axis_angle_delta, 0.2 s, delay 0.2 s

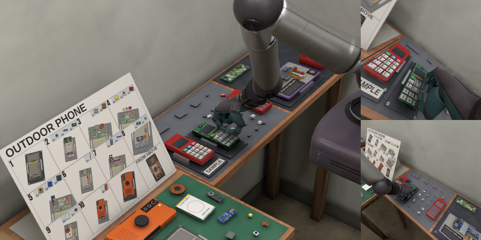R 455 42 32, 0 0 -100, 100 -3 0, 0, tips 17 35 106, 18 57 108, 6 44 65, -10 42 57, -22 41 52. Base. Camera -335 1189 1071, 52 -62 -58, -78 -63 -2

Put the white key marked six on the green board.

position: 0.0 0.0 0.0; gripper: 0.5; thumb: 0.0 -0.3 0.0; index: 0.0 0.2 0.0; middle: 0.0 0.0 0.0; ring: 0.0 0.0 0.0; little: 0.1 -0.1 0.0
base: 0.0 0.0 0.0
